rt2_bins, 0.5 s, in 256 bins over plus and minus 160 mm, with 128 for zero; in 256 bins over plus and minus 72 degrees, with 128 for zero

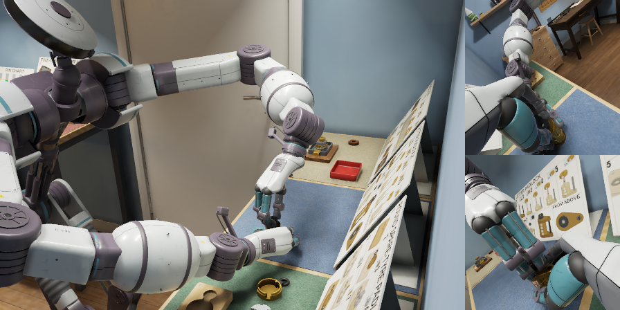R 709 127 34, -42 78 -46, 87 49 2, 28, tips 21 32 153, 28 81 154, 6 81 154. L 707 129 88, 1 -3 -100, 11 99 -3, 18, tips 22 -38 153, 33 -76 155, 9 -77 154. Camera 1203 -790 726, -51 76 -40, 84 54 -5

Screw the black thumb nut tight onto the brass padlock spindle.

0 128 128 128 128 128 128 226 128 128 128 128 128 128 128 128 128 128 129 129 128 128 25 248 128 128 128 128 128 128 128 128 128
